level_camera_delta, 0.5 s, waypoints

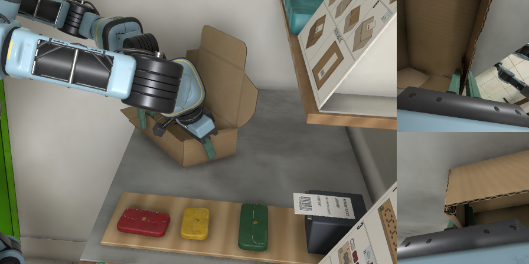R 55 668 1278, 39 89 22, -52 2 85, 9. L -110 650 1400, 8 100 4, -84 9 -53, 14. Base. Camera 694, 2 43 90, 100 -4 0

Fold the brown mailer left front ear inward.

R501511497497501495491 L499439510500503499550 B500500500
